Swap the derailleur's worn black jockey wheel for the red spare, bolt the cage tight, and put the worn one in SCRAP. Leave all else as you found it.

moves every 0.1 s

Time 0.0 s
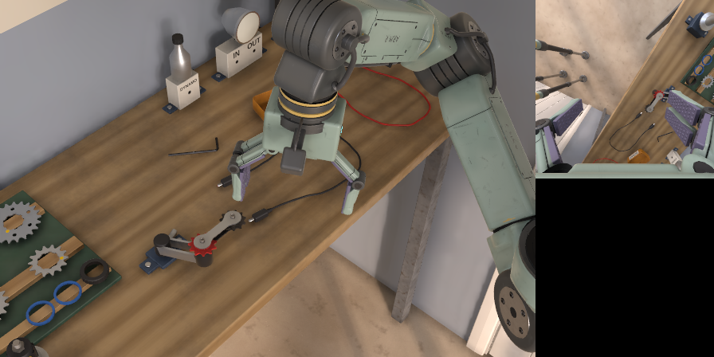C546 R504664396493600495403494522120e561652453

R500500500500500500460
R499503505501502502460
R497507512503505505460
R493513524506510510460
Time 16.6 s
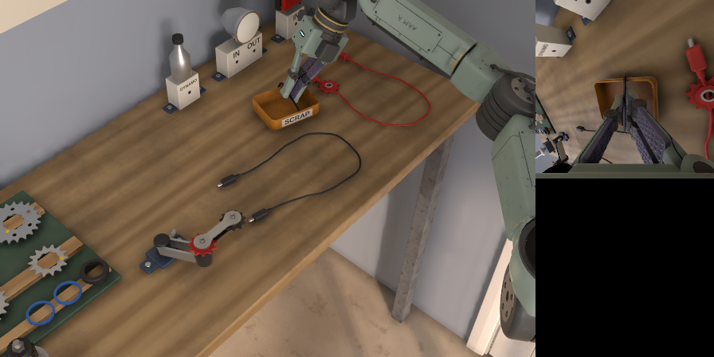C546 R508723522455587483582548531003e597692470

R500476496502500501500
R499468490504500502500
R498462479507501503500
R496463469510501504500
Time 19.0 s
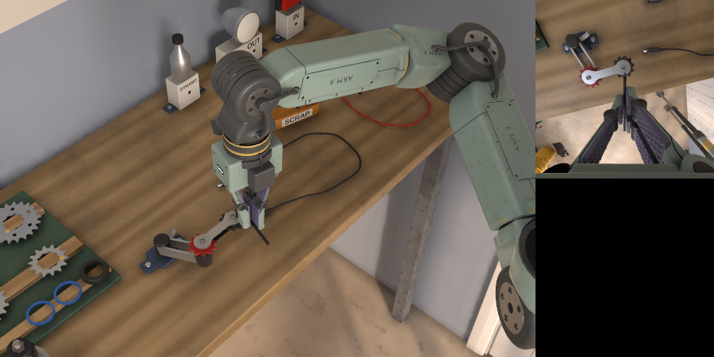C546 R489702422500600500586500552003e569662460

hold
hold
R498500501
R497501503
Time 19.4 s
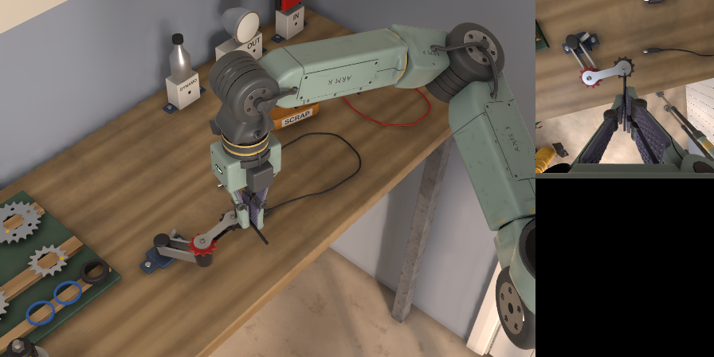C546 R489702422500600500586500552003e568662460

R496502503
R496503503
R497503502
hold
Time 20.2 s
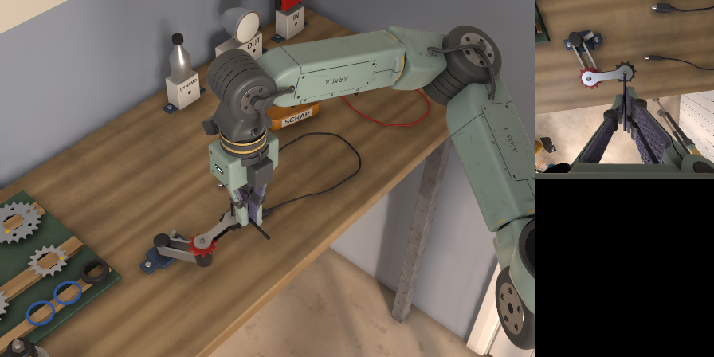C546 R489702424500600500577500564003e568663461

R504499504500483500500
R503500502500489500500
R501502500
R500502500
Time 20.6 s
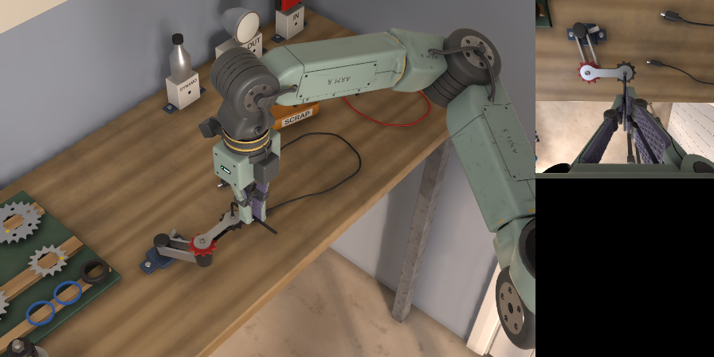C546 R489703425500600500568500573003e568665462

R500502500
hold
hold
hold
R501500502500492500500
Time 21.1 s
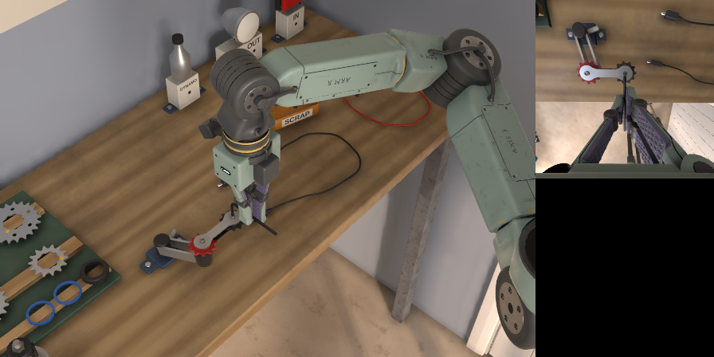C546 R489703425500600500568500573003e568665462

R503500504500484500500
R504500505500481500500
R503500505500481500500e505502502
R503500505500481500500e507494500
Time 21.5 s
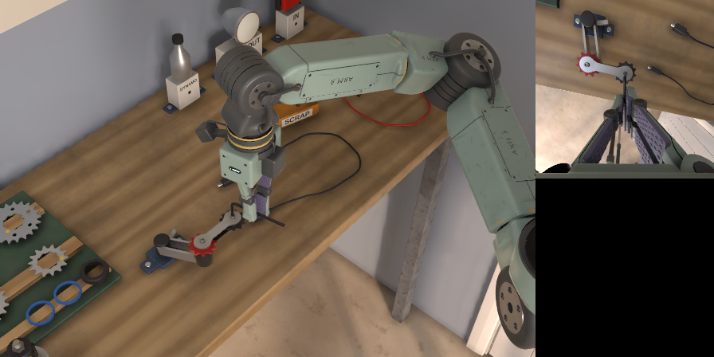C546 R491703427500600500547500588003e570668463

R502500506500482500500e506498501
R502500506500482500500e502504502
R501500506500482500500e501505502
R501500506501481500500e505495499
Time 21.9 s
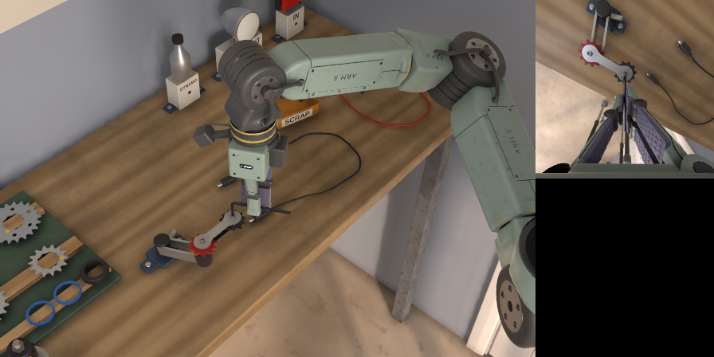C546 R492703430500600500520500598003e571668464

R501500506501482500500e506492498
R500500506500482500500e503499500
R500500506500482500500
R499500506500481500500
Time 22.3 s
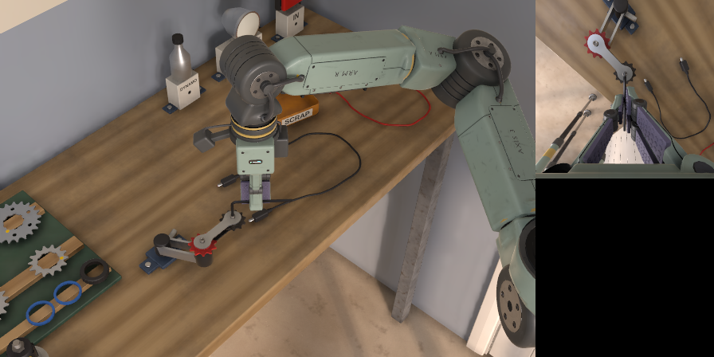C546 R492703432500600500492500600003e573667463

R499500506501482500500e502499500
R498500506501481500500e504491498
R498500505500483500500e503495499
R499500503500490500500
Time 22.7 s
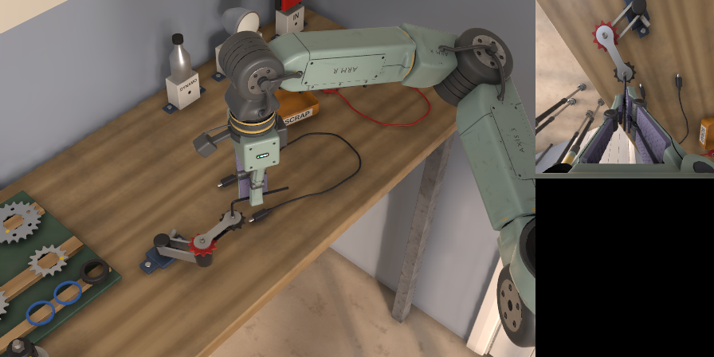C546 R491703435500600500465500594003e573666463

hold
hold
R500500499500504500500
R501500498500507500500
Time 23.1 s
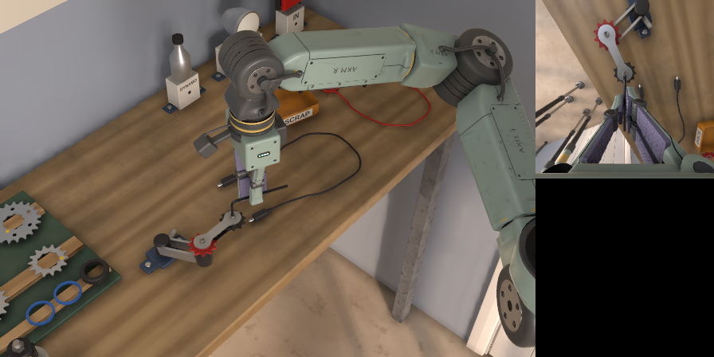C546 R491703435500600501465500594003e573666463

R500499498
R499496499500500500500
R495494499499492500500
R490492499499482501500
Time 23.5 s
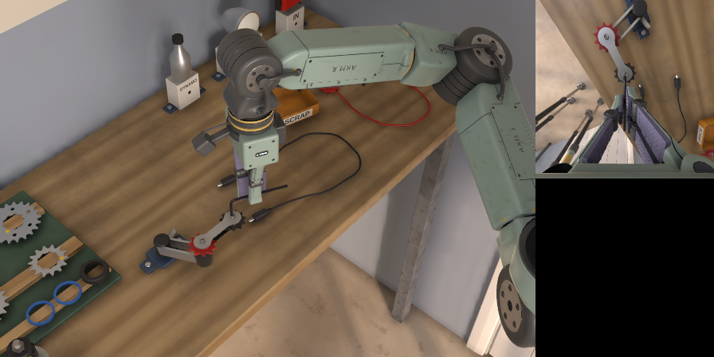C546 R491702434500600501466500594003e572666463

R483495498500469500500
R476497496500458500500e477498493
R472500494501454500500e475496491
R473501494501456501500
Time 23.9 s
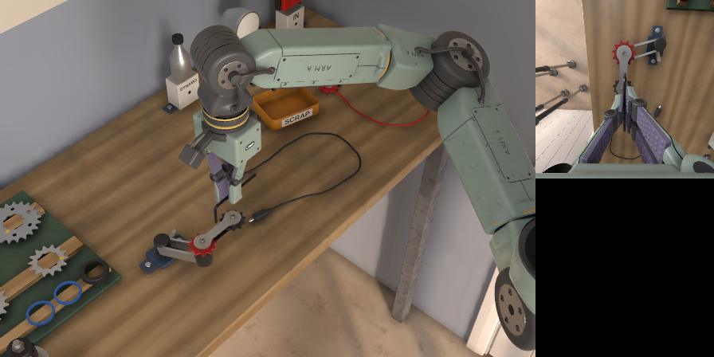C546 R483700433501600500425501566003e563666460

R477503494500464501500
R484504495500476500500
R493502497500488500500
hold
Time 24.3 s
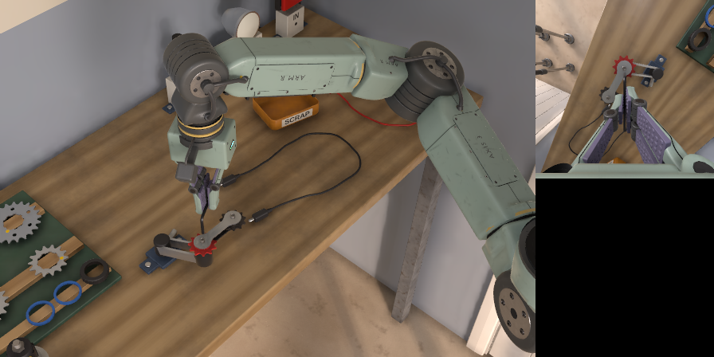C546 R474701431500600500403500524003e555669458

hold
R500500498
R499501495
R499503495
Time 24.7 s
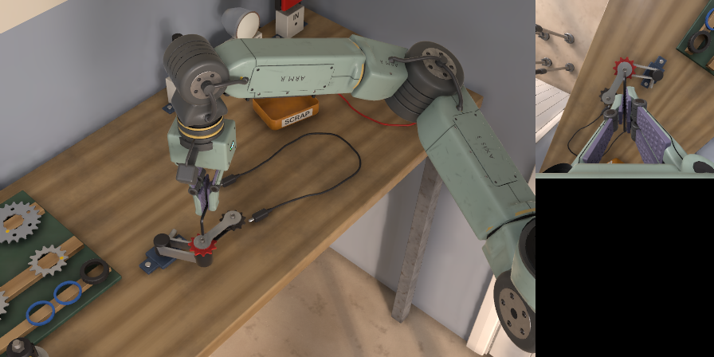C546 R474701430500600500403500524003e555669458

R499504496
R500504498
R500503499
hold
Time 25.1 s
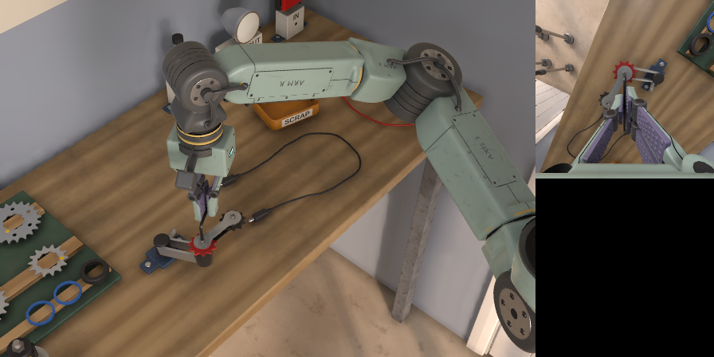C546 R474703429500600500403500524003e554669458

hold
hold
R498500501500492500500e501494498
R495500501500485500500e501491497
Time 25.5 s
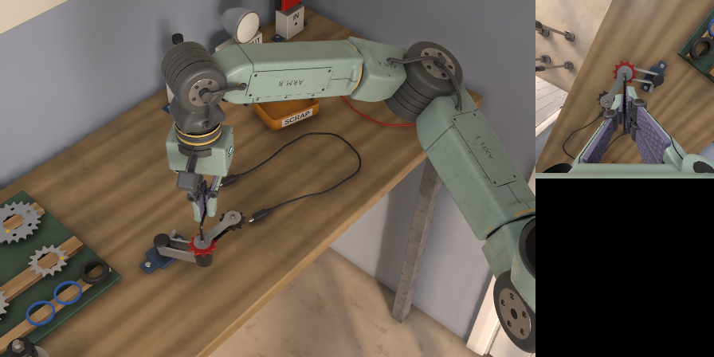C546 R473703429500600500401500516003e554668458

R494500501500483501500e499493497
R494500500500482501500e496499498
R494500500500483501500e494504499
R495500499500483500500
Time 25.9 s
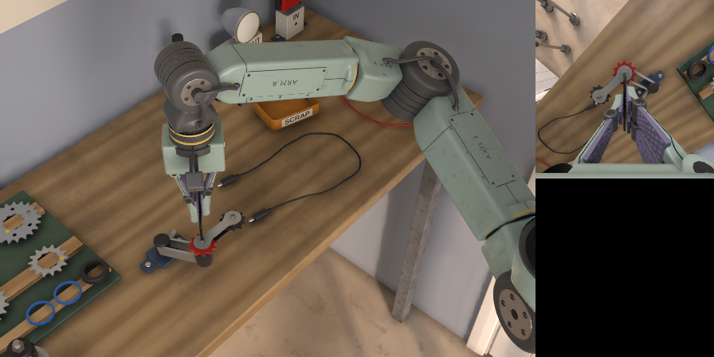C546 R471703429500600500400500493003e553668457

R495500499500483500500
R495500499500483500500
R495500499500483500500
R495500498500483500500
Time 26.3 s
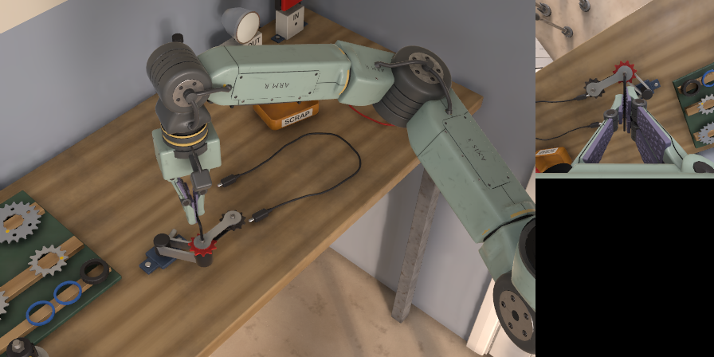C546 R468703428500600500407500464003e550669456

R495500498500483500500e497496497
R495500497500483501500e499490496
R495500497500483501500e497493496
R496500497500484500500
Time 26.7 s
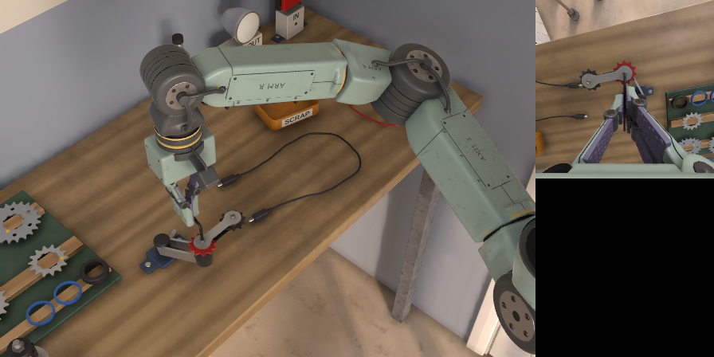C546 R466703427500600500419500441003e549667455

R497500498500490500500
hold
hold
R501500501500504500500
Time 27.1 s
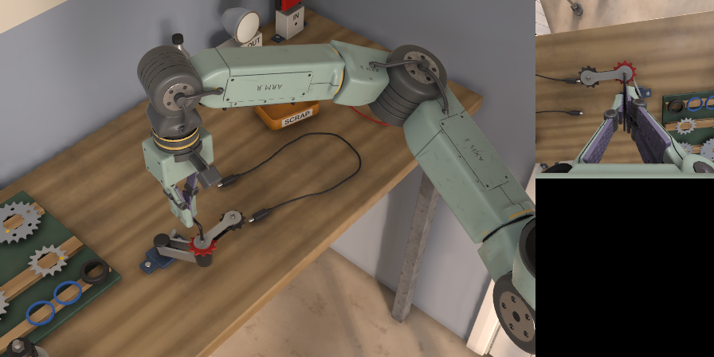C546 R466703427500600500423500436003e548667454

R502501502500507500510
R502501501500506500500
hold
R500501500
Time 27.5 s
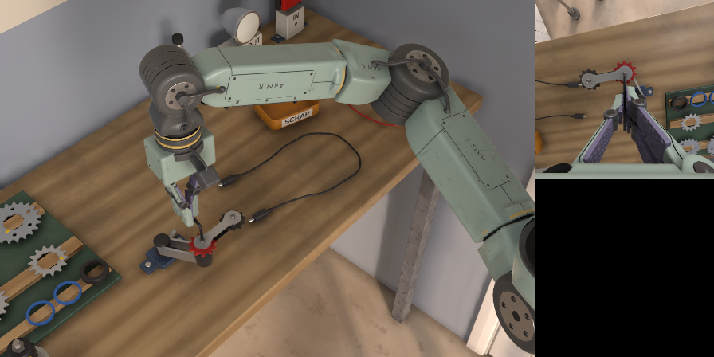C546 R466703427500600500418500442003e549667455

hold
hold
hold
hold
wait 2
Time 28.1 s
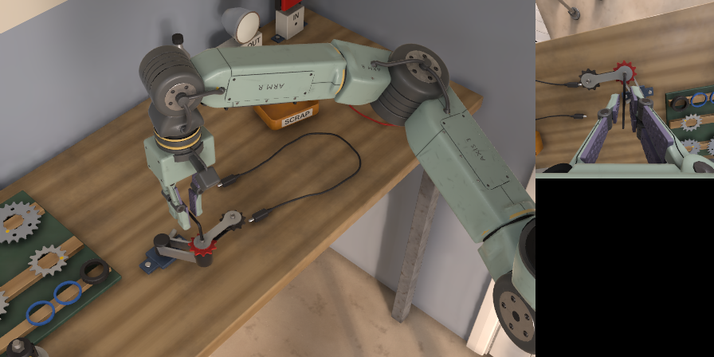C546 R466703427500600500418500442016e548667455

R500495500
R500489500500501500500
R501485501500508500500
R503485501500518500500
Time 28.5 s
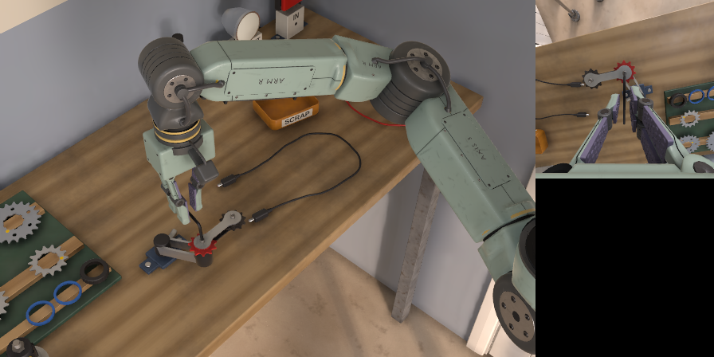C546 R466699427500600500416500446016e548665454

R505490502500531500500
R507496503500542500500
R508500503500547500500
R509500502500548500500
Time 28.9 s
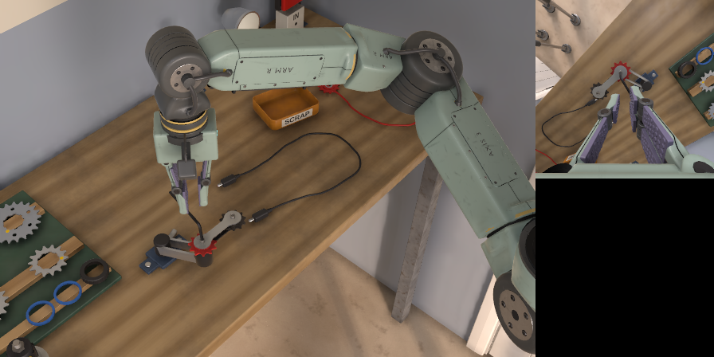C546 R469697428500600500400500501016e552660453

R509500501500550500500
R509500501500550500500e510496502
R508500501500549500500e508499503
R507500500500548500500e507500503
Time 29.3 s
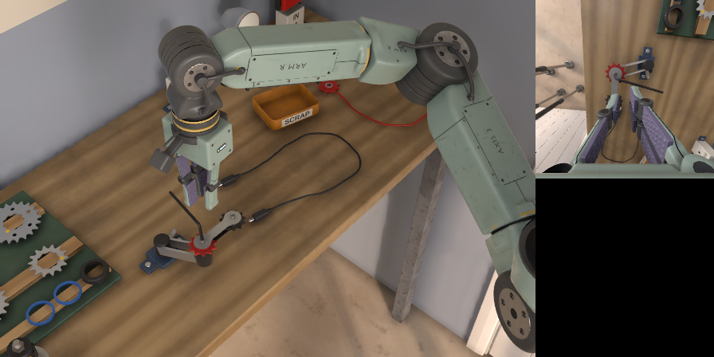C546 R473697429500600500421500561016e557657454

R507500500500550500500e507500503
R507500500500550500500e507498502
R506500500500549500500e505500502
R506500499500548500500e505500502
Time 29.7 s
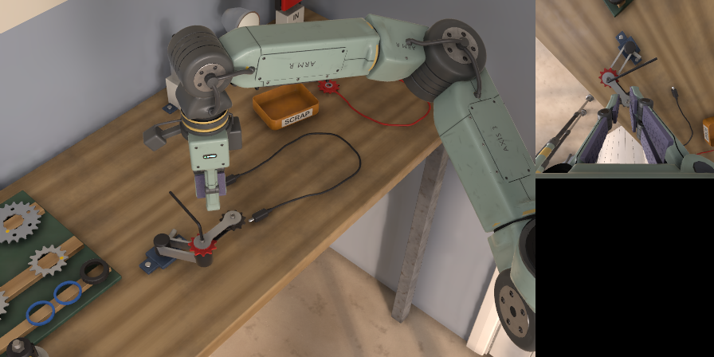C546 R476697429500600501494499600016e560657455

R505500499500548500500e504502502
R505500500500549500500e505497500
R504502500500549500500e503502502
R504503500500550500500e504501502
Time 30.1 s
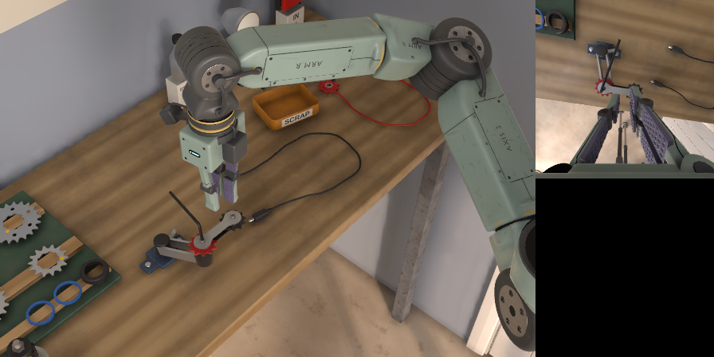C546 R478697428500600501563499578016e562657456

R504506500499548500500e504501502
R504508501500549500500e504502503
R503509502500549500500e502506504
R503509502500548500500e503506504
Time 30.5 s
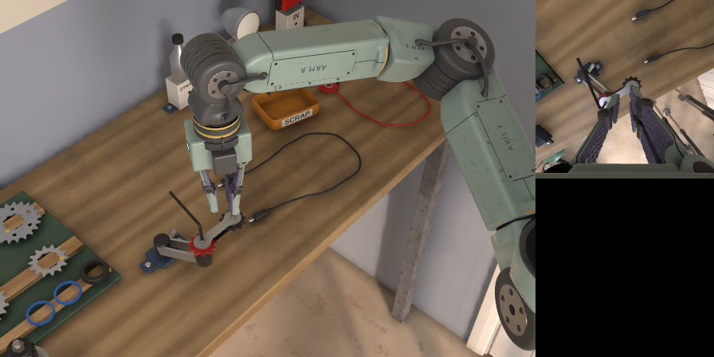C546 R480700429500600500599500516016e563658457

R503509502500550500500e505499501
R503509503500549500500e504503503
R503509503500544500500e504504503
R502510503500538500500e505499501
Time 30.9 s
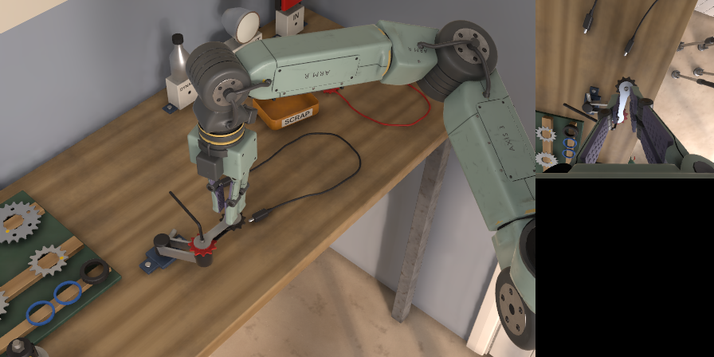C546 R481705430500600500584500446016e565659458

R502509502500524500500
R501510501500512500500
R500509500500504500500
R500506500
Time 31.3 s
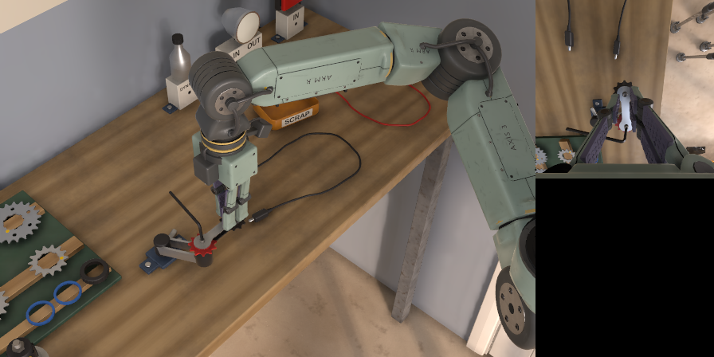C546 R481708430500600500570500428016e566659458

R500503500
hold
R500500500
hold
R500499500500500500484
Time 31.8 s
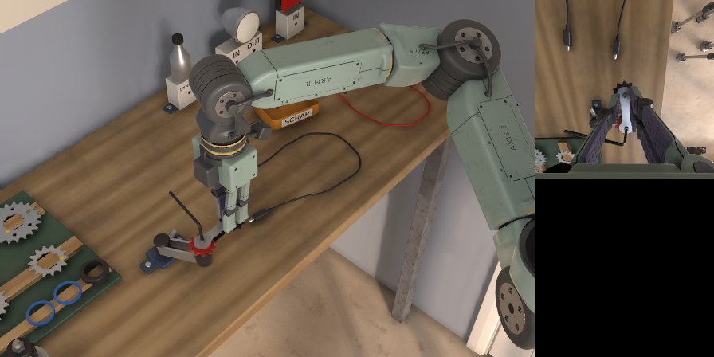C546 R481709430500600500570500428016e566659459

R500500500
hold
hold
hold
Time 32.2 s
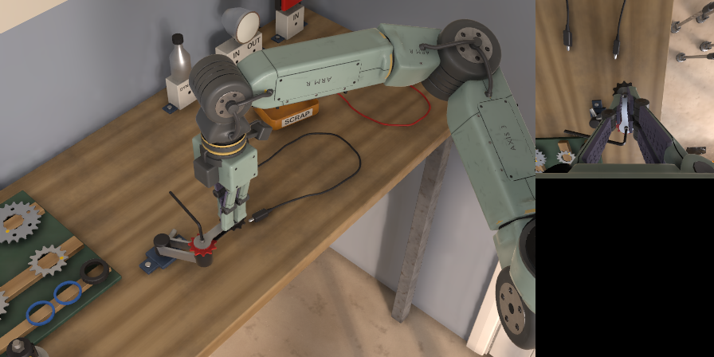C546 R481709430500600500570500428008e566659459

hold
hold
hold
R500500500500496500500
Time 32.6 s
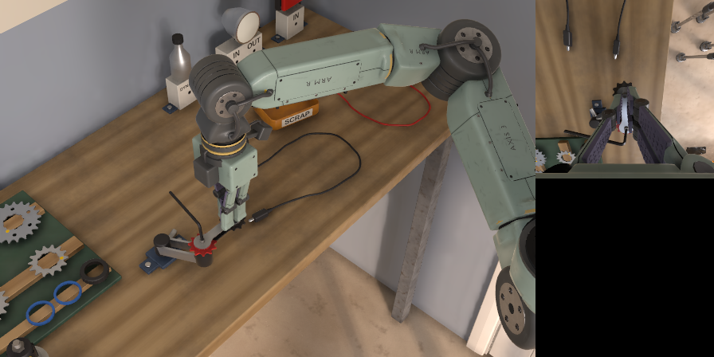C546 R481709430500600500570500428007e566659459

R501500499500476500500
R502500499500455500500
R503500499500445500500
R503500500500443500500e496521507
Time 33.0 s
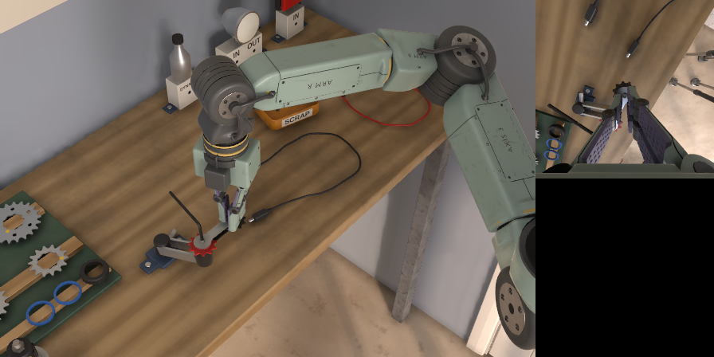C546 R482709430500600500597500476007e566664460

R503500500500442500500
R503500501500442500500
R502500502500442500500e501504502
R502500502500444499500
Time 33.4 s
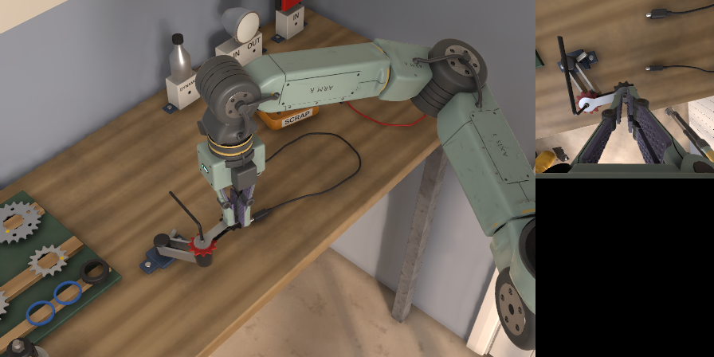C546 R484709430500600500586500551007e565670463

R501500503500444500500e503497500
R501500503500442500500
R500500503500443500500e503497500
R499500503500442500500e503498500
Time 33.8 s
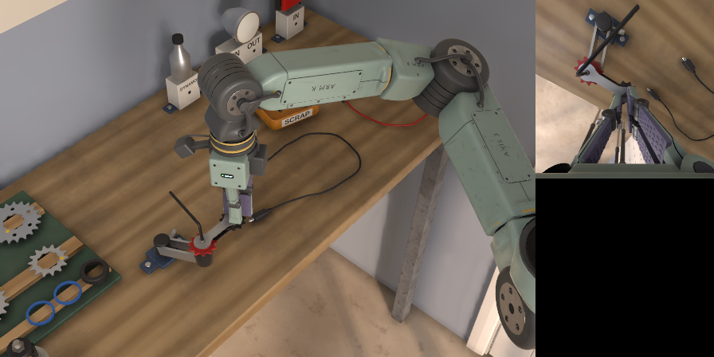C546 R484709431500600500519500598007e566670463

R499500503500443500500e501499500
R498500503500442500500e501499500
R497500502500442500500e499501500
R497500502500444500500e500498499
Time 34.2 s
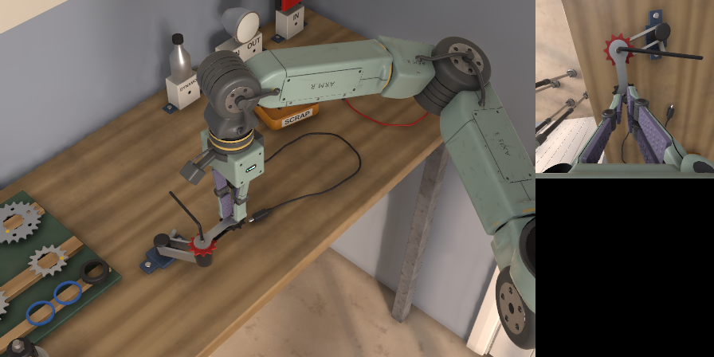C546 R484709433500600501429500570007e566670463

R497500501499444500500
R496500501499442500500e498501500
R496500500500443500500e499498499
R497500499500443501500e498499499
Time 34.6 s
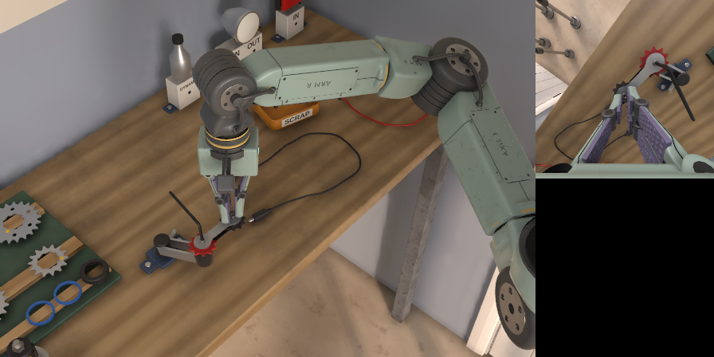C546 R483709433500600500400500493007e565670463

R497500498500442501500e499498499
R497500498500442500500
R498500497500442500500e497499499
R498500497499443500500e499498499
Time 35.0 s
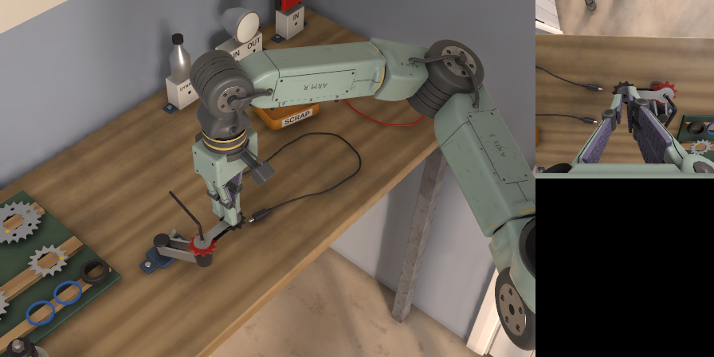C546 R481709433500600500441500419007e564670462

R499500497499442500500
R500500497500446500500
R500500498500466500500
R500500499500489500500
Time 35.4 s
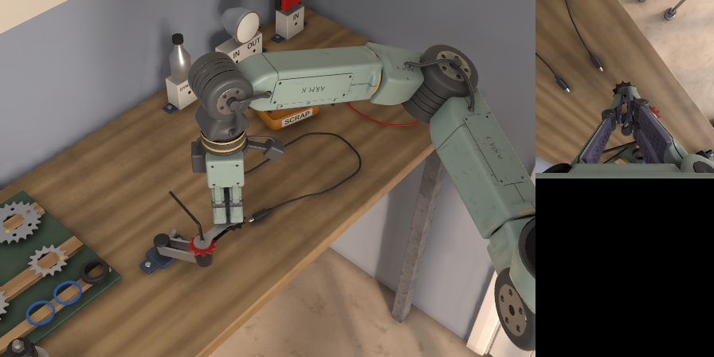C546 R481709431500600500507500400007e562674463

hold
hold
R500500501500524500510
R500500503500548500507
